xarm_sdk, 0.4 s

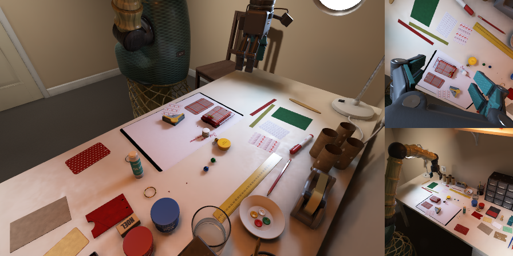R 730 -170 257, 0 0 -100, 25 -97 0, 102. Camera 1027 -713 485, -55 53 -64, 70 72 0
arm.set_servo_cartesian([730.1, -169.8, 257.0, 180.0, 0.1, 14.7])
arm.set_gripper_position(772)

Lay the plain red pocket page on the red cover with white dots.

arm.set_servo_cartesian([726.8, -270.1, 232.6, 179.9, 0.1, 26.9])
arm.set_gripper_position(713)
